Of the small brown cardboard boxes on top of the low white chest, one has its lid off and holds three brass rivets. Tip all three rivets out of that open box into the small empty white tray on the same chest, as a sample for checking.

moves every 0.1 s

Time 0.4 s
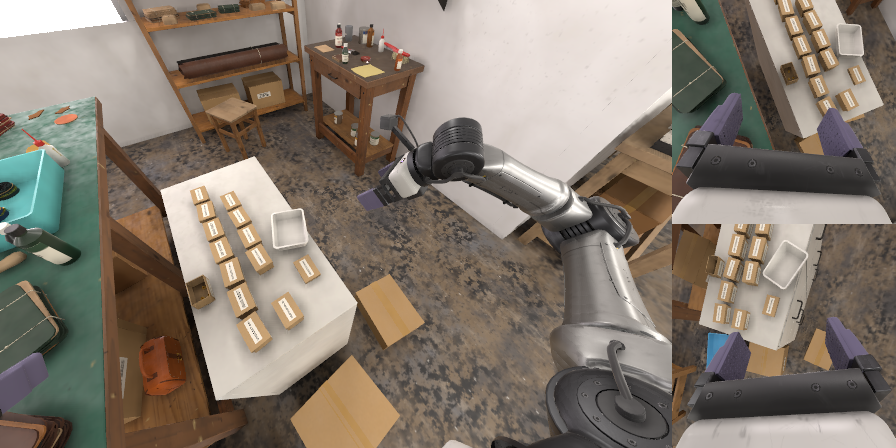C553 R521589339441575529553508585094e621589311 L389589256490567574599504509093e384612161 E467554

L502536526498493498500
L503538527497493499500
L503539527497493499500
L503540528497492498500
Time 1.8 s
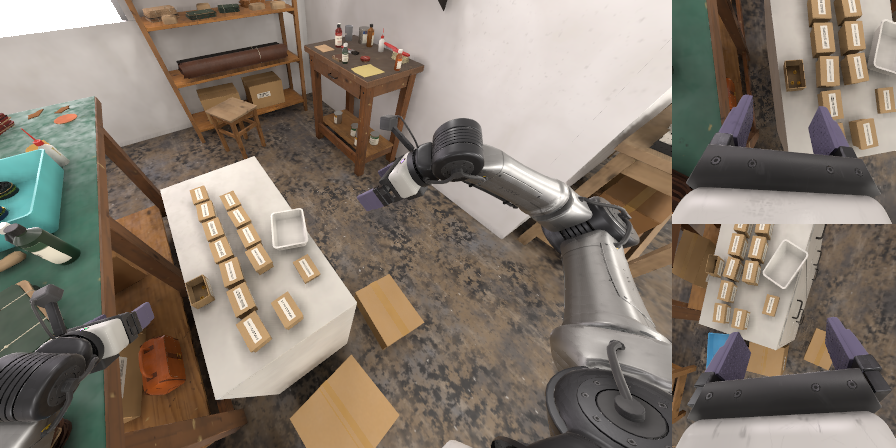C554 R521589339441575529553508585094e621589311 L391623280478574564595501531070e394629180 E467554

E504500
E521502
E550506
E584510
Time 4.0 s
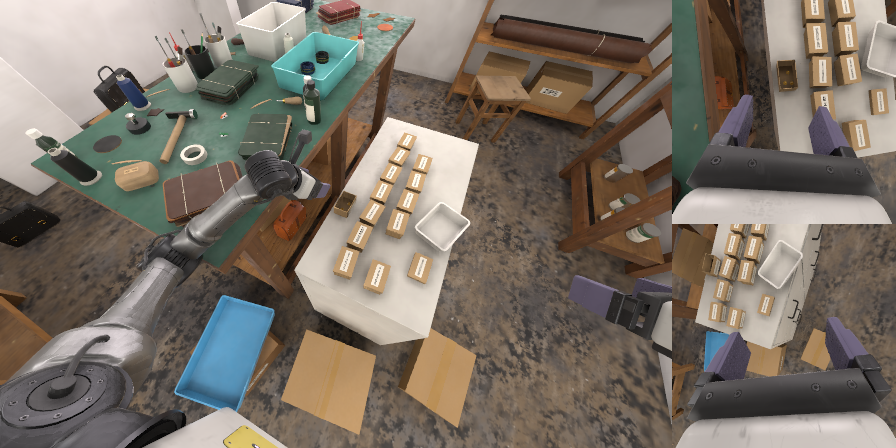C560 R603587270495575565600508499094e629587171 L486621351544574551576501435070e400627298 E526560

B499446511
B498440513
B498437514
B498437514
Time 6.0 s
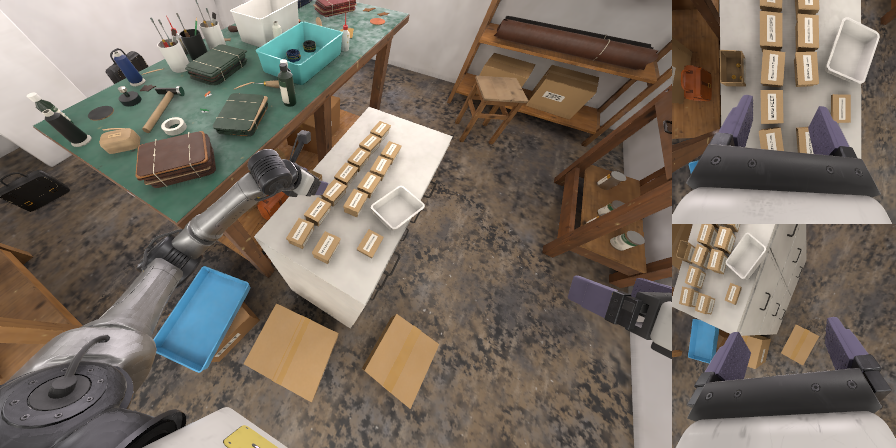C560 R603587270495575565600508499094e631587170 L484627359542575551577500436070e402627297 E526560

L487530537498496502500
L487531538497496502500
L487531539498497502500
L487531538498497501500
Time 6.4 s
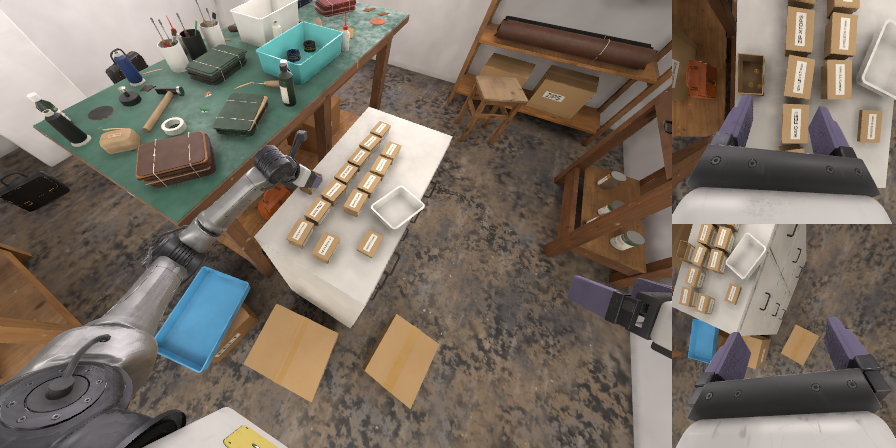C560 R603587270495575565600508499094e631587170 L479639374537578550580500440070e404627298 E526560

L487532536498497501500
L489533532498497502500
L491533528498497502500
L492531523498497501500
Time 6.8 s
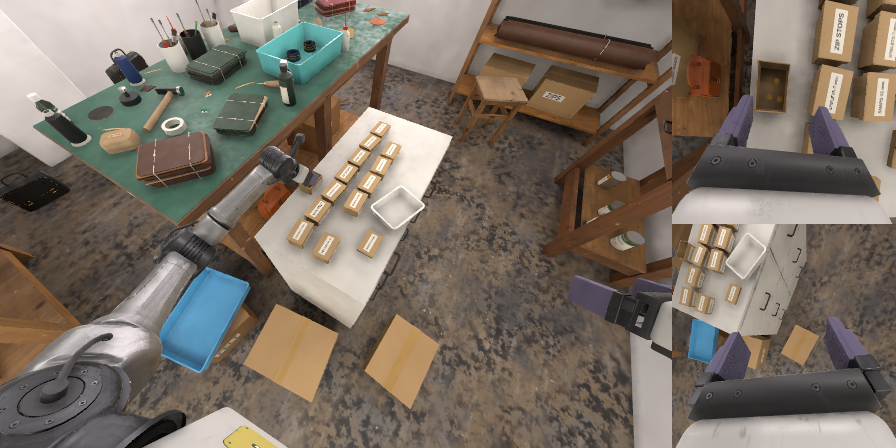C560 R603587270495575565600508499094e631587170 L474654388534581548582500443070e410627301 E526560

L494527517499497501500
L496517509
L499506503
hold
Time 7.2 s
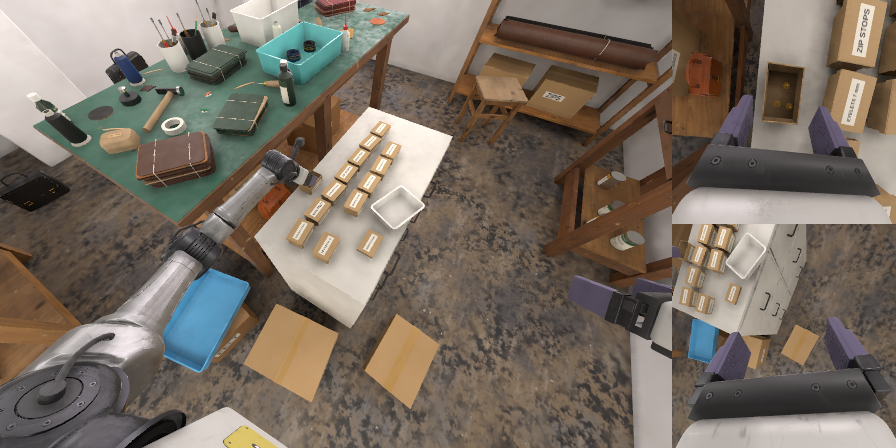C560 R603587270495575565600508499094e631587170 L472661392532582548584500445070e413627302 E526560

hold
L499507500500498500500
L498514500499496500500
L499520499
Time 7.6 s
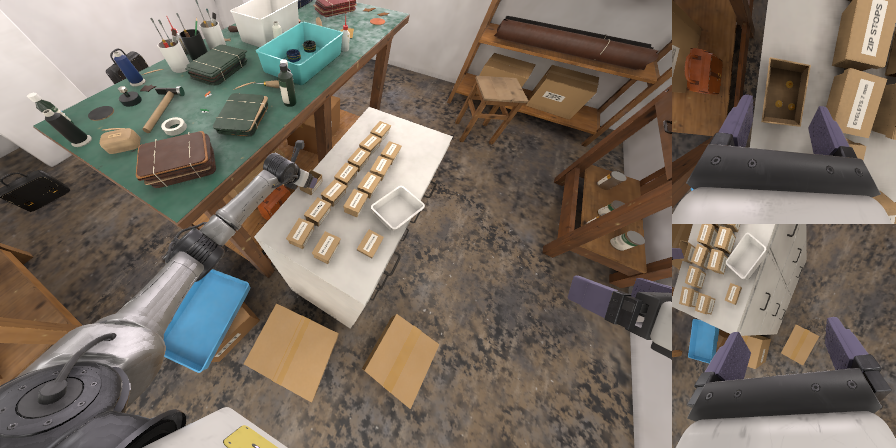C560 R603587270495575565600508499094e631587170 L472665393530582549585499448070e414628301 E526560

L500522499500499500500
L500522500
L500519500
L500512500
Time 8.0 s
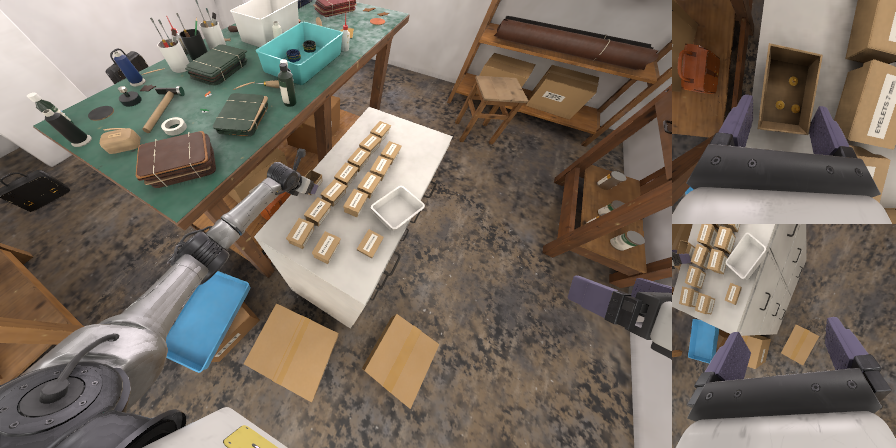C560 R603587270495575565600508499094e631587170 L472674392530582549586500448070e416630300 E526560

L499506500
L499502500
L500501500
L500500500500500500497
hold
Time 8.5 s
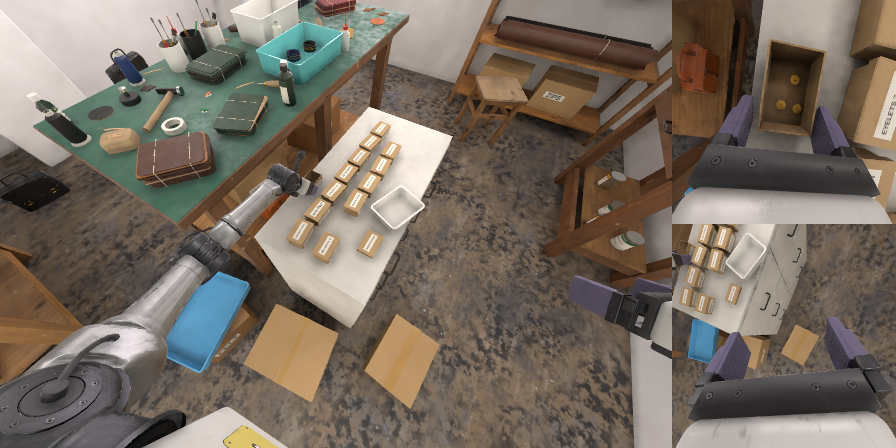C560 R603587270495575565600508499094e631587170 L472675392530582549586500448070e417630300 E526560

L500500500
hold
L500500500500500500497
hold
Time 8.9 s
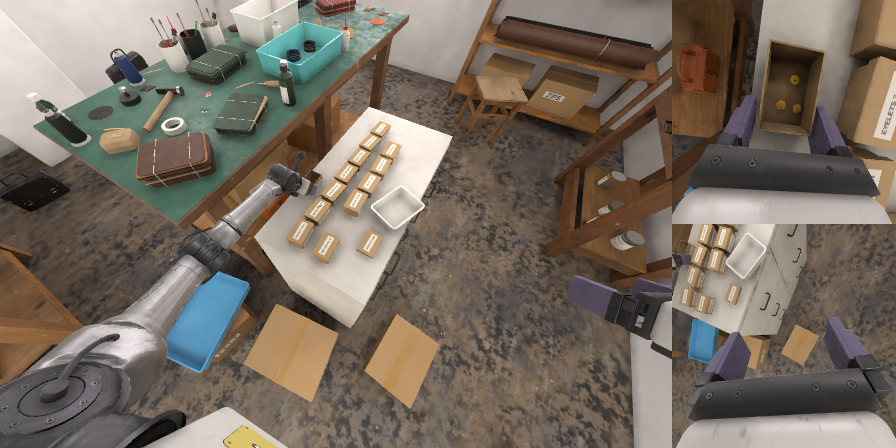C560 R603587270495575565600508499094e631587170 L472675392530582549586500448064e417630300 E526560

L500500500500500500497
hold
L500500500500500500497
hold
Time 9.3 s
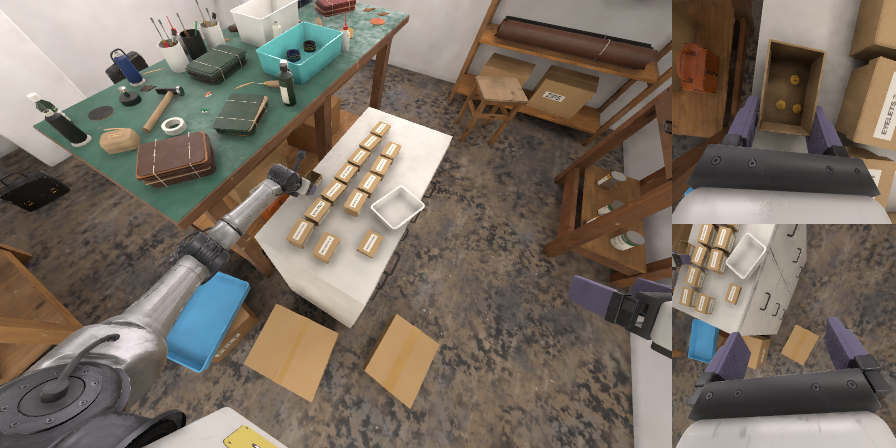C560 R603587270495575565600508499094e631587170 L472675392530582549586500448058e417630300 E526560

L500500500500500500497
hold
L500500500500500500497
hold
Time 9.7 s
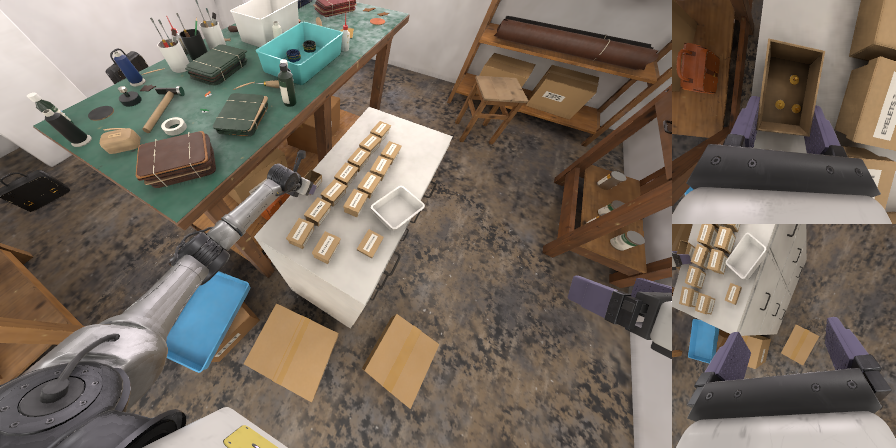C560 R603587270495575565600508499094e631587170 L472675392530582549585500448054e417630300 E526560

L500500500500500500497
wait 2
L500486500
L501471499500499500500e495496502
L505462499501500501500e496495504
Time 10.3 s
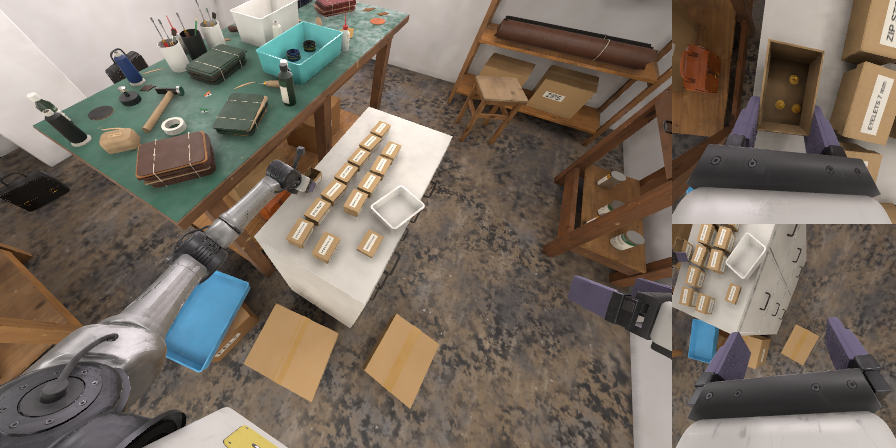C560 R603587270495575565600508499094e631587170 L472669392530582549586500449054e415629300 E526560

L512462497500501500500
L524468493500503500500
L535476489500505500500
L543485486500506500500
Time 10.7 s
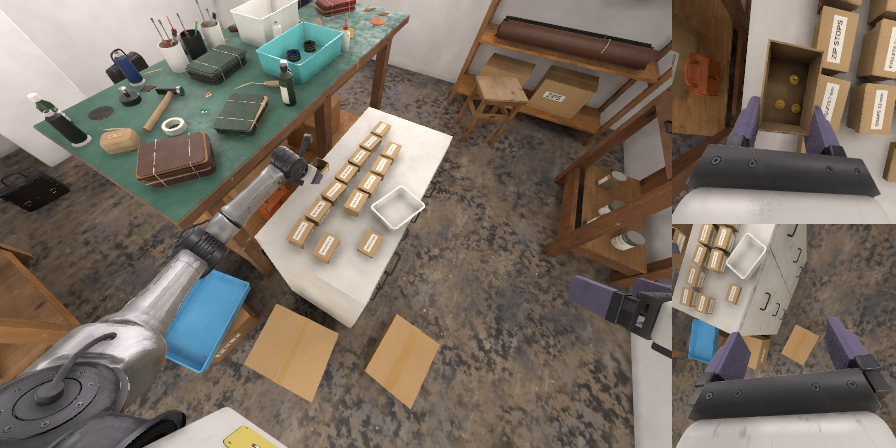C560 R603587270495575565600508499094e631587170 L482655389531582548583501445054e418627303 E526560

L546489485500506500500
L547491485500506500500
L546490485500506500500
L546491485500506500500
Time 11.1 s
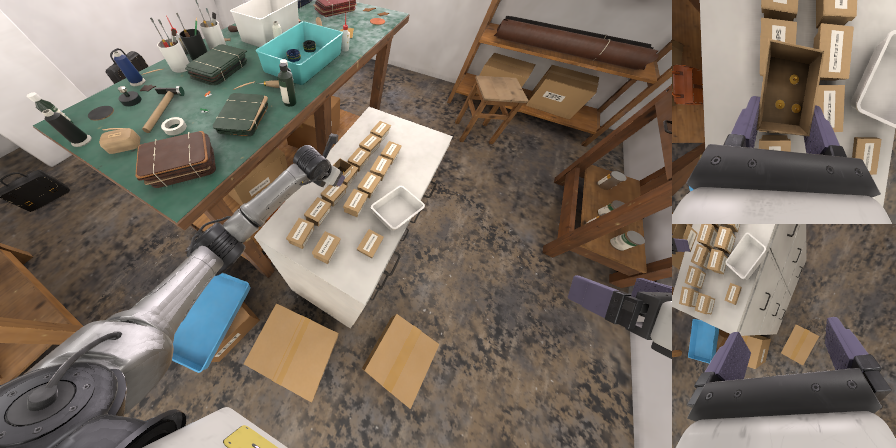C560 R603587270495575565600508499094e631587170 L502650383535582545578501438054e428627305 E526560

L546491485500506500500
L544491486499505500500e531497501
L542491487500505499500e531497500
L539492487500505499500e527496500
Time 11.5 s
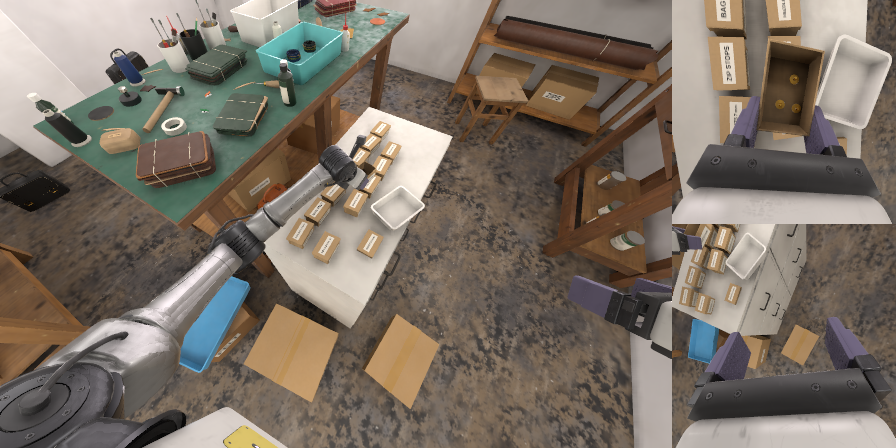C560 R603587270495575565600508499094e631587170 L521647376539582542573500431054e442625305 E526560

L533493488500505500500e524495501
L520496493
hold
hold
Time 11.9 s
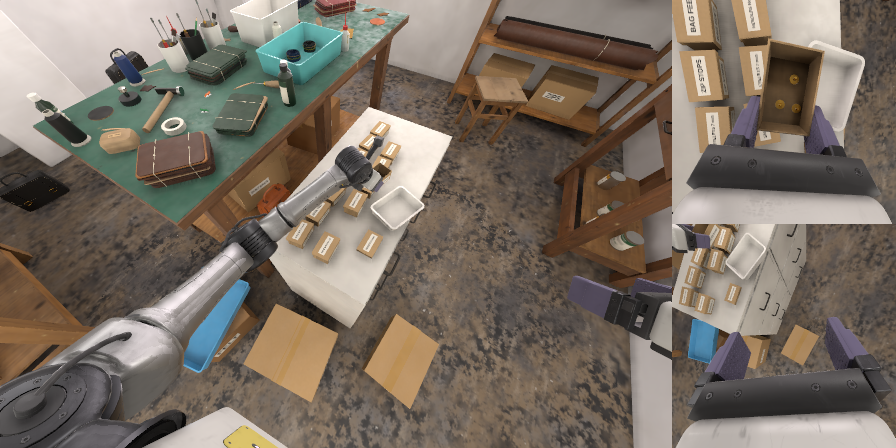C560 R603587270495575565600508499094e631587170 L530645373541582540570500428054e448624305 E526560

L499499500
L500499500498497498500
L500499500491482491500
L499500500482466483500e504505496
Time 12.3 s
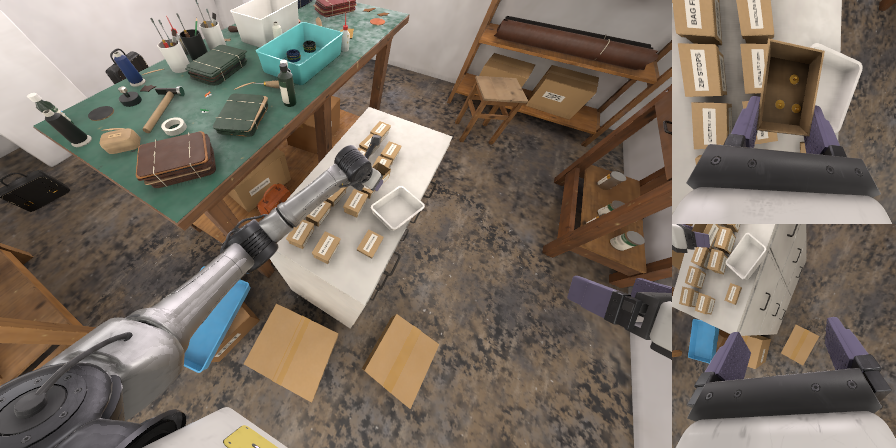C560 R603587270495575565600508499094e631587170 L530645373541582540577492437054e449625305 E526560

L500499499478458479500e500501499
L499499500478455478500e498499502
L500499500478456478500e499499501
L500501500478456479500e501501499
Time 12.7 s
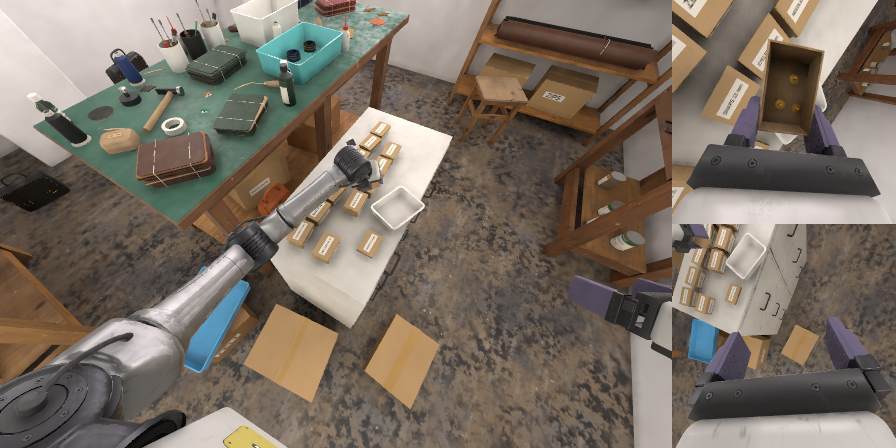C560 R603587270495575565600508499094e631587170 L530644373542582540588453504054e449625304 E526560

L501501500478456479500e501500500
L501500500478456479500e500500500
L500499500478456478500e500500500
L500500500478456478500e500501499
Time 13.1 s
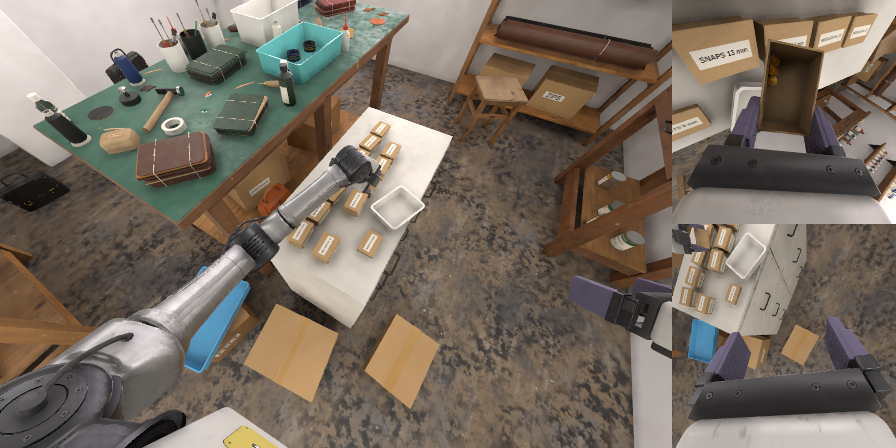C560 R603587270495575565600508499094e631587170 L530644373541582540552443563054e449625304 E526560

L500500500477456479500e504503497
L500500500477455478500
L500500500478456479500
L502500499480459479500
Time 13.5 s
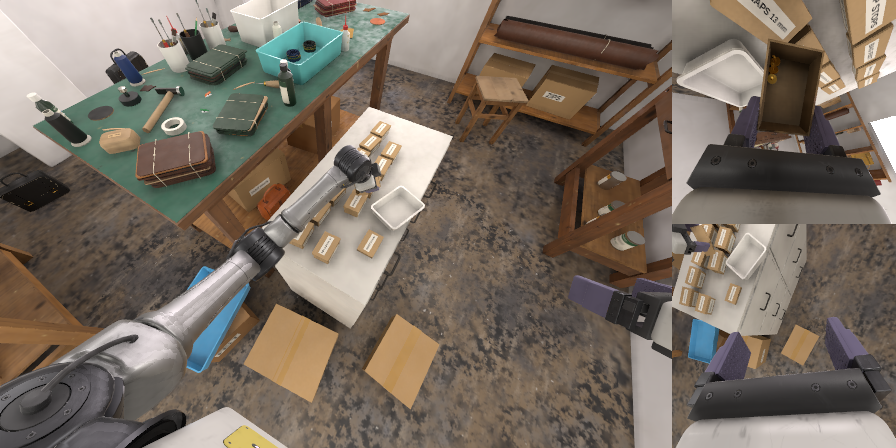C560 R603587270495575565600508499094e631587170 L530644373542582540473470591054e453628301 E526560

L513500497489474480500
L526501494500489482500
L531501493505496483500e515514479
L531500492506498483500
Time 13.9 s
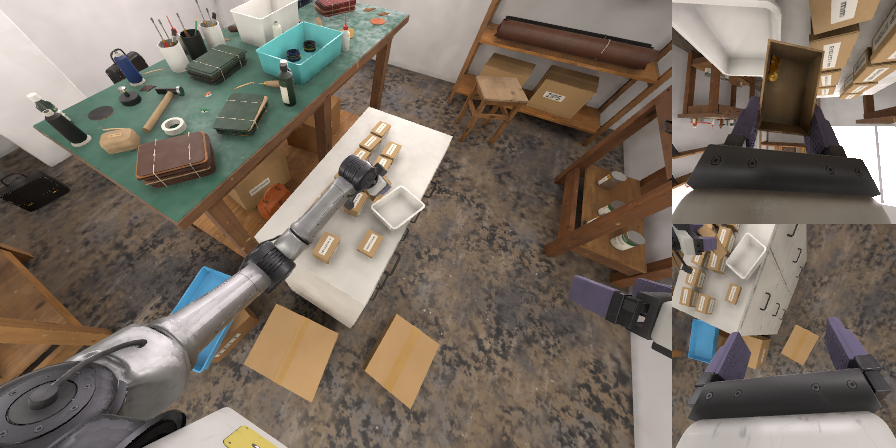C560 R603587270495575565600508499094e631587170 L539644371553571545445489583054e460634293 E526560

L530500492507498483500
L528500493507498483500
L523500493507498483500e513512478
L519499492508498483500e514513473
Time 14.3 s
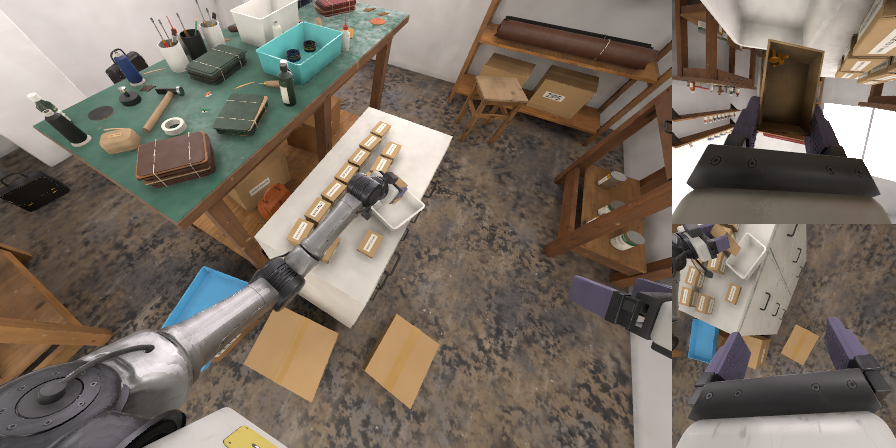C560 R603587270495575565600508499094e631587170 L551644368568551553440496580054e466639284 E526560

L513499491509499483500e511513473
L507500492509500484500e506513476
L500500493510500485500e499513480
L496499494511499486500e493512485
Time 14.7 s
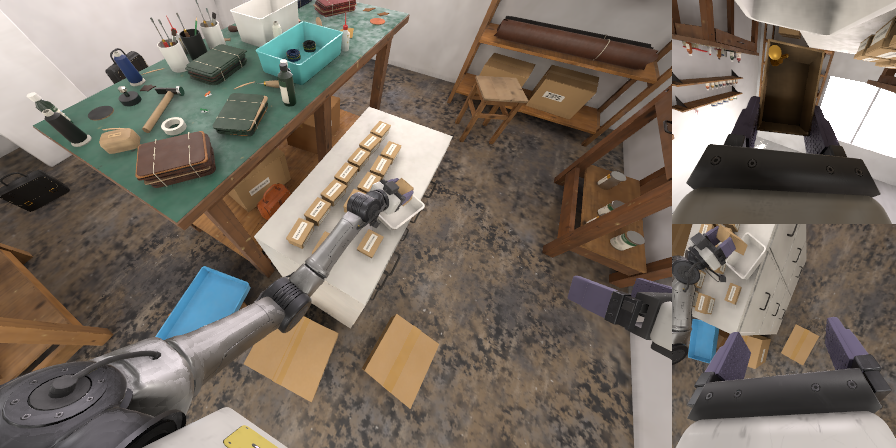C560 R603587270495575565600508499094e631587170 L555644364577525559439500579054e469645274 E526560

L494499494510499487500e487510491
L494499494510500487500e480508499
L493498495509500488500e472505509
L493500496508500490500
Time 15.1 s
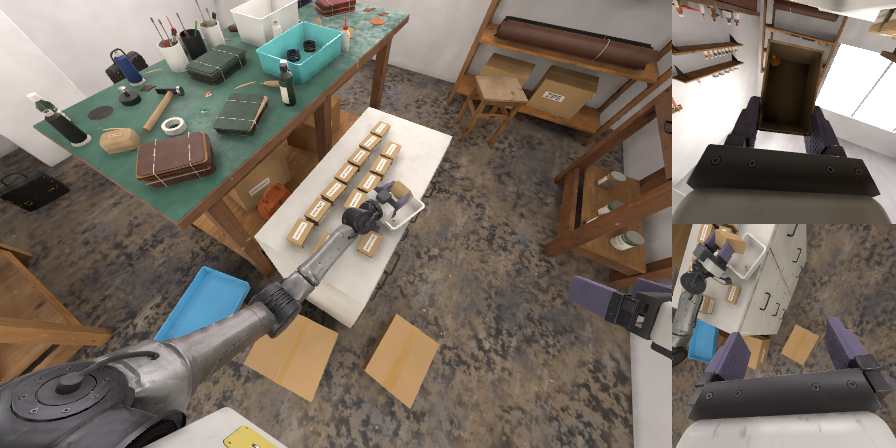C560 R603587270495575565600508499094e631587170 L552644362578501562438500578054e460648273 E526560

L495500497
hold
hold
hold
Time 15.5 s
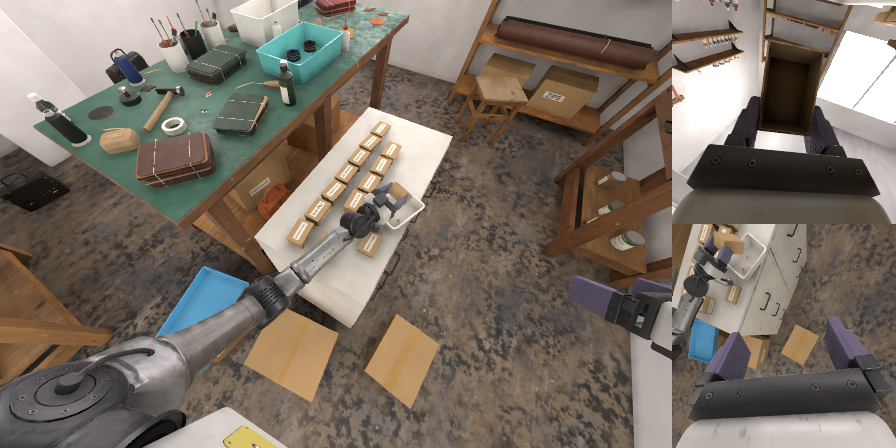C560 R603587270495575565600508499094e631587170 L551644361579495562438500579054e455648277 E526560

L500500501
L500500501500500499500
L500500500
L500500500500500500500
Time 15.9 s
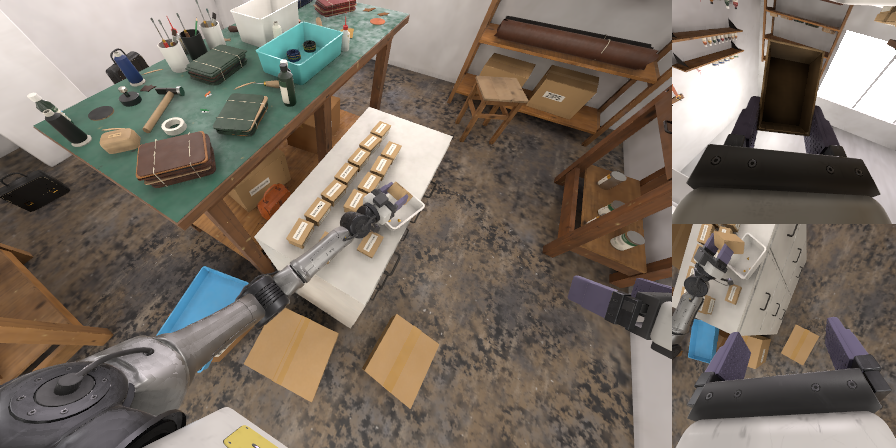C560 R603587270495575565600508499094e631587170 L551644361578494562438500579054e454648277 E526560

L504499502497500504500
L507499504493500508500
L509502505491500511500
L508503506490499513500
